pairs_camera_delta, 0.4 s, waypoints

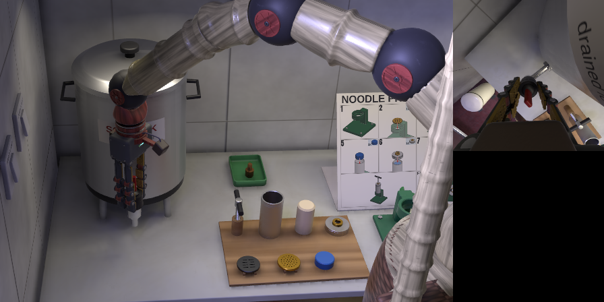R -210 101 1649, -4 82 57, 50 -48 72, 39. Camera 1199, 4 -82 -57

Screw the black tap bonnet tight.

position x=-1 y=+0 z=+0 rotation rx=-2.2 ry=+44.0 rz=+30.5 grip=-9
